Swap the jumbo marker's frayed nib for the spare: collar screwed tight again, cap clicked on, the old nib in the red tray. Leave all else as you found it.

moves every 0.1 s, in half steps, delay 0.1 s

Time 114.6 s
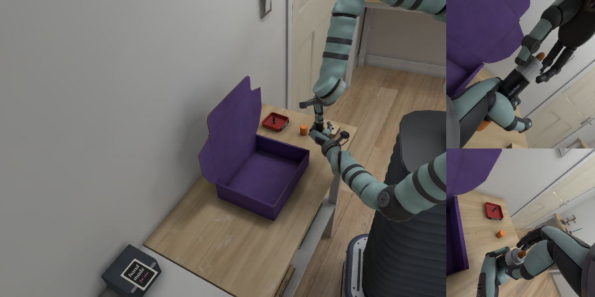C542 R561691487506600497504502600039t512514604i518565605m503565605e585585495 L567706499538495592592495462001t505484604i516470561m505471560e589681384

Rt500505500i500496500m500495500
hold
Rt500504500i500496500m500495500
R500498500t500504500i500497500m500495500
Rt500504500i500497501m500495500
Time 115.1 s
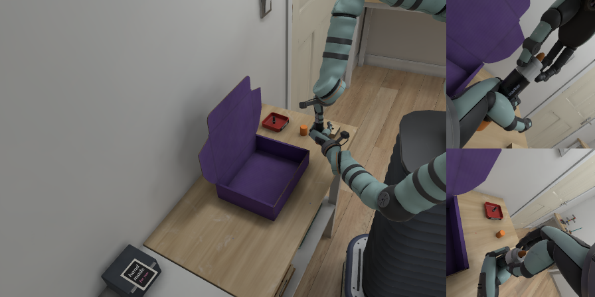C542 R561691487506600497504502600028t512518605i518560605m503559605e585585495 L567706499538495592592495462001t505484604i516470561m505471560e589681384

Rt500499500i500497501m500495500
Ri500496500m500495500
Ri500494500m501500500
Ri500494500
Rt501505499i500498499m500498499
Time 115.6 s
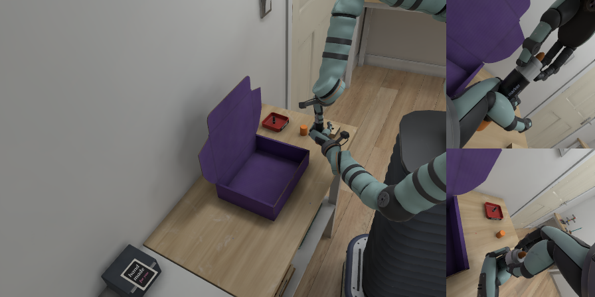C542 R561691487506600497505502600025t512517605i518555606m504554605e585585495 L567706499538495592592495462001t505484604i516470561m505471560e589681384

Rt502514497i500493497m500494498
R503498498500504500500t502516497i500492497
R502498499501526497500t502516496i500491497m500495498
R502498499501554497500t502517496i499490497m500494498
R502498499502574496500
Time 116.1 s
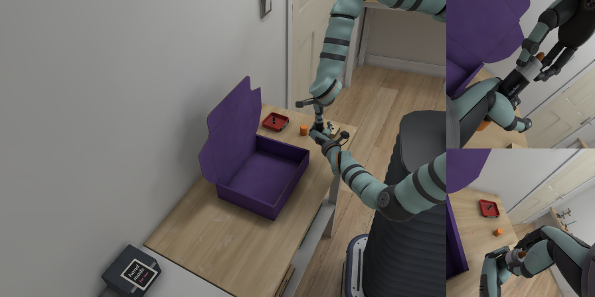C542 R561691487507600497519502598022t512519604i518554605m503553605e585586495 L567706498538495592592495462001t505484604i516470561m505471560e589681384

R502498499505588497500t502518495i499488496
R502498499507592495500t502521494i499487495m500493497
R503498501507592495500t503523493i500485495m501492497
R503498501508594497500
R502498499506594498500
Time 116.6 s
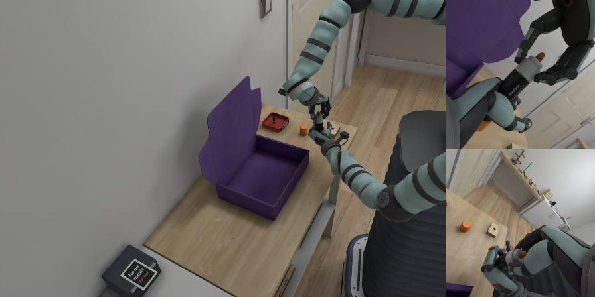C542 R561691487507600496587496550021t512520604i518554605m504553605e583596500 L567706498538495592592494462001t505484604i516470561m505471560e589681384

R502498499505592497500m500492497
R503498501507592495500e512522545
R503498501507592495500
R502498499506592498500
R502498499506594498500
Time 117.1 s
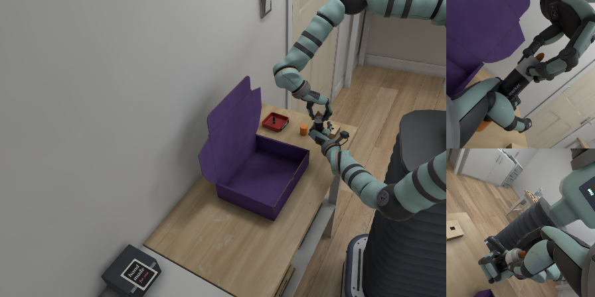C542 R562691487508600496592491462021t512520604i519554605m504553605e586603513 L567706499538495592592494461001t505484604i516470561m505471560e589681385

R503498501508594497500
R503498501508594497500e541486562
R502498499506594498500
R503498498506592498500
R503496498506592498500
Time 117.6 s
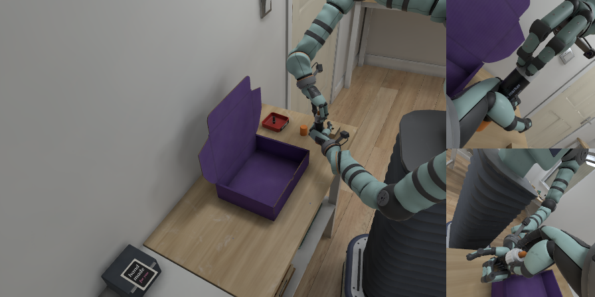C542 R561691487508600496526494404021t512520604i519554605m504553605e597601531 L567706499538495592592494462001t505484604i516470561m505471560e589681385

R502496499506584498500
R503498498505574497500
R503498498504560499500
R502498496504546499500
R502496496503526501500t506522493
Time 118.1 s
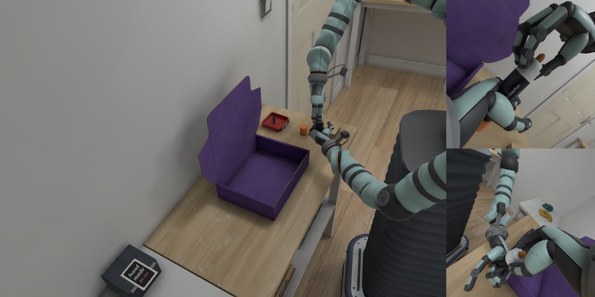C542 R561691487507600495457499410021t510520604i519554605m503553605e605594539 L567706499538496592592495462001t505484604i516470561m505471560e589681385

R503496498
hold
Rt508522493i497485494m500491496
R503498498502502499500
R503498498502514499500
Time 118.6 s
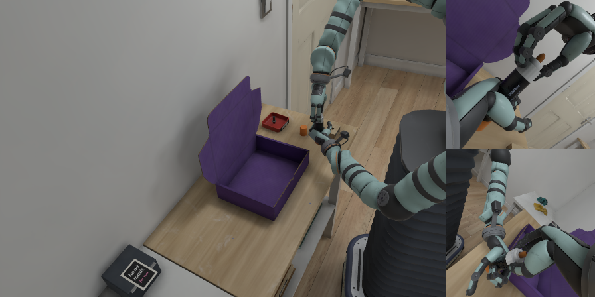C542 R561691487507600495451499413021t510520604i518554605m503553605e606593539 L567706499538496592592495462001t505484604i516470561m505471560e589681385

R503496501502526499500
R503496501502528499500
R503496498503524501500
R503498498503514501500
hold
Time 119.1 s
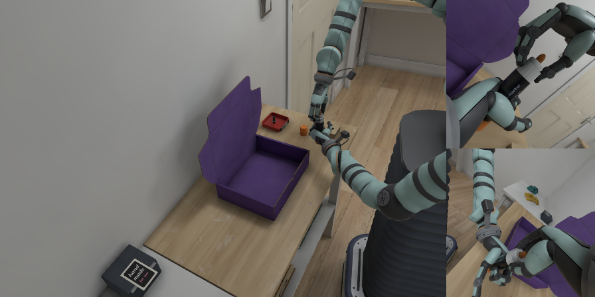C542 R562691487507600495434501425021t510520604i518554605m503553605e606590538 L568706499538496592592495462001t505484604i516470561m505471560e589681385

R502496499t509522493i499485495
hold
R502496499500504500500
R503498498502518499500
R503498498502530499500
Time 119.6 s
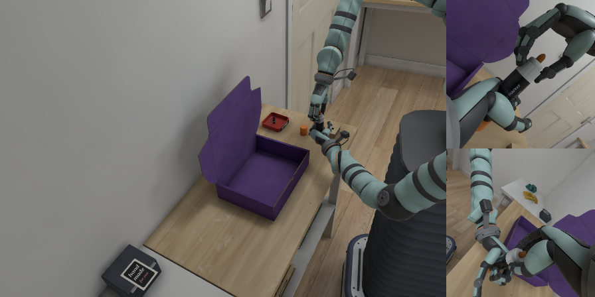C542 R562691487507600495432501427021t511520604i518554605m503553605e606590538 L567706499538496592592495462001t505484604i516470561m505471560e589681385

R502496499503532501500
R502496499504528499500
R502498499502516499500
hold
hold
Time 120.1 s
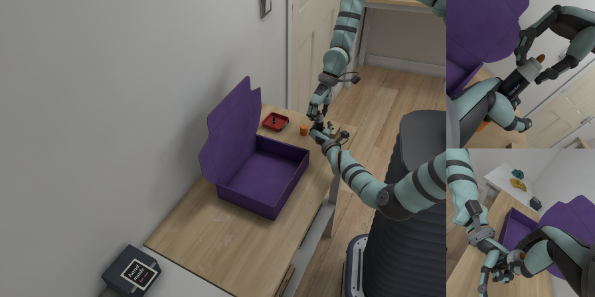C542 R562691487507600495418503443021t512520604i517553605m503554605e605588536 L568706499539496592592495461001t505484604i516470561m505471560e588681385

R503496501501490502500 Li500498496m500498495
R502496499501478502500 Li500499499m500499498
R502498499498474501500 Lt500501500i500499500m500499500
R502498499498476501500 Lt500502500i500499500m500499500
R502496499498486501500t504522493 Lt500502500i500499500m500498500
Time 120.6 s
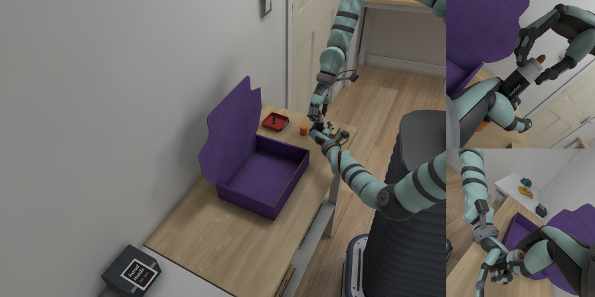C542 R562691487506600495428501431021t514520604i517553605m503554605e606589537 L567706499538496592592495461001t505485604i516470563m504472561e588681385

Lt500503500i501498500
Lt502508501i501494518m500491518
Lt505512501i502476537m499474535
Rt501522493 Lt504512500i501462537m499460537
Rt498516496i500491497m501494498 Lt506509499i501468520m499470521
